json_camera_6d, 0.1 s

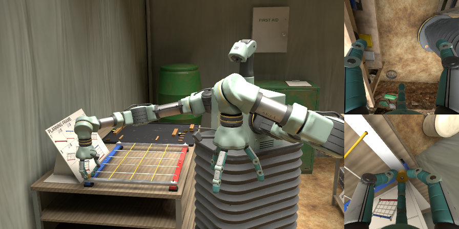R -391 282 1653, 2 97 26, -97 8 -24, 21, tips 0 -18 146, 17 10 146, -15 8 145. L 158 170 971, 2 97 26, -43 -22 87, 142, tips 0 82 147, 71 -41 147, -71 -41 147. Base. Camera 743, -2 -97 -26
{"right": {"position": [-0.391, 0.282, 1.653], "rotation": [0.255, 0.245, -0.935, -0.967, 0.082, -0.242], "gripper": 0.021, "thumb": [0.000, -0.018, 0.146], "index": [0.017, 0.010, 0.146], "middle": [-0.015, 0.008, 0.145]}, "left": {"position": [0.158, 0.170, 0.971], "rotation": [-0.902, 0.129, -0.411, -0.431, -0.224, 0.874], "gripper": 0.142, "thumb": [0.000, 0.082, 0.147], "index": [0.071, -0.041, 0.147], "middle": [-0.071, -0.041, 0.147]}, "base": [0.000, 0.000, 0.000]}

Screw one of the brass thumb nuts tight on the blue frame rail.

{"right": {"position": [-0.392, 0.280, 1.652], "rotation": [0.258, 0.245, -0.934, -0.966, 0.083, -0.245], "gripper": 0.006, "thumb": [0.000, -0.012, 0.143], "index": [0.008, 0.004, 0.141], "middle": [-0.007, 0.005, 0.141]}, "left": {"position": [0.159, 0.170, 0.971], "rotation": [-0.902, 0.128, -0.412, -0.431, -0.223, 0.875], "gripper": 0.142, "thumb": [0.000, 0.082, 0.147], "index": [0.071, -0.041, 0.147], "middle": [-0.071, -0.041, 0.147]}, "base": [0.000, 0.000, 0.000]}
